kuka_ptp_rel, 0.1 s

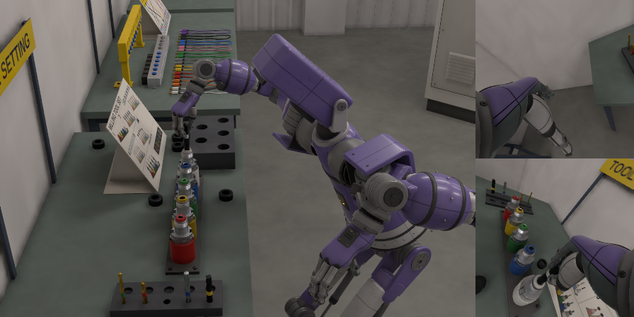R joints 144 115 -95 102 105 -77 -35, 333 -525 220, 3 1 -100, 92 38 3, 9, tips 15 34 124, 24 59 125, 6 57 125, -10 43 56. L joints 103 117 -47 128 98 -74 27, 335 429 322, 0 0 -100, -99 -17 0, 96, tips 15 12 123, 21 -106 124, 4 -106 125, -13 -107 122. Torso joints 385. Base. Camera 923 1281 1217, -34 -79 -50, -91 40 -1

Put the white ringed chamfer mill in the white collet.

R: PTP_REL {A1 0.51, A2 0.23, A3 -0.93, A4 0.08, A5 -0.28, A6 0.35, A7 -0.23}
R: GRIP(0.0)
